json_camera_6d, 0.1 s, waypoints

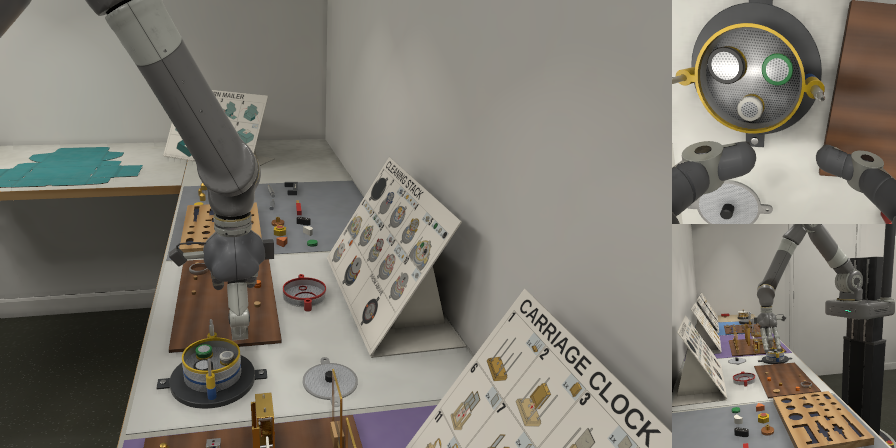R -170 171 948, -2 92 38, -22 -38 90, 46, tips 0 -34 161, 30 125 157, 0 36 167, -30 124 158. Base. Camera 613, 2 -92 -38
{"arm": {"position": [-0.170, 0.171, 0.948], "rotation": [-0.976, 0.063, -0.209, -0.218, -0.376, 0.901], "gripper": 0.046, "thumb": [0.000, -0.034, 0.161], "index": [0.030, 0.125, 0.157], "middle": [0.000, 0.036, 0.167], "ring": [-0.030, 0.124, 0.158]}, "base": [0.000, 0.000, 0.000]}

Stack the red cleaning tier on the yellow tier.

{"arm": {"position": [-0.141, 0.148, 1.018], "rotation": [-0.941, 0.106, -0.322, -0.338, -0.363, 0.868], "gripper": 0.106, "thumb": [0.000, -0.066, 0.176], "index": [0.030, 0.124, 0.157], "middle": [0.000, 0.065, 0.178], "ring": [-0.030, 0.125, 0.157]}, "base": [0.000, 0.000, 0.001]}
